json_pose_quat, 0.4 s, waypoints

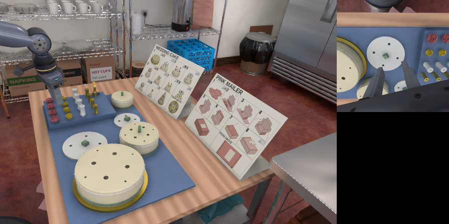R 462 57 1014, 12 4 -99, -30 95 0, 36. Base. Camera 410 -829 1502, 44 72 -53, 88 -47 9
{"arm": {"position": [0.462, 0.057, 1.014], "rotation": [0.062, -0.151, 0.987, 0.012], "gripper": 0.036}, "base": [0.000, 0.000, 0.000]}

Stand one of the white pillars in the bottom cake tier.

{"arm": {"position": [0.543, 0.183, 0.977], "rotation": [0.084, -0.200, 0.976, 0.020]}}
